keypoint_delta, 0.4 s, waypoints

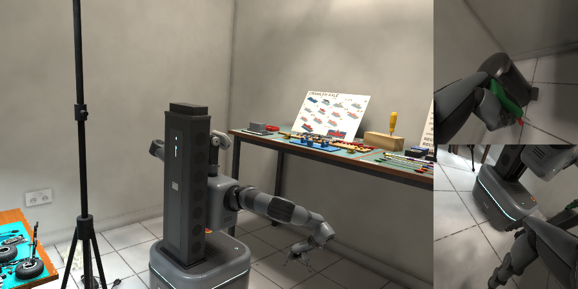R 427 866 1374, 1 100 0, -89 1 47, 72, tips 17 -13 122, 29 106 123, 6 44 75, -13 40 66. L -22 734 2171, 0 100 0, -8 0 -100, 36, tips 17 -18 123, 26 -70 124, 6 -70 125, -16 -87 121. Base. Camera 1135, 1 21 98, 100 -5 0

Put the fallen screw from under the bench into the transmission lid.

R499506511498500504503500495t500502501i499495502m500500500r500500500 L500499500501501515499501484t505463488i498524492m500515494r500500500 B500500500
